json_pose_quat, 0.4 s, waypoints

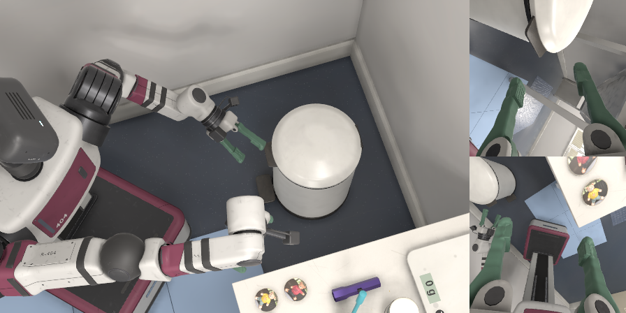R 490 95 837, 2 1 -100, 0 -100 -1, 100. L 306 393 411, 85 -10 -52, 51 42 75, 76. Camera 689 -176 2313, -20 26 -94, 87 48 -5
{"right": {"position": [0.490, 0.095, 0.837], "rotation": [0.006, -1.000, 0.000, -0.010], "gripper": 0.100}, "left": {"position": [0.306, 0.393, 0.411], "rotation": [0.437, 0.488, 0.722, 0.226], "gripper": 0.076}}

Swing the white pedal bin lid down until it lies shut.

{"right": {"position": [0.491, 0.095, 0.837]}, "left": {"position": [0.298, 0.386, 0.431], "rotation": [0.442, 0.487, 0.719, 0.223], "gripper": 0.100}}
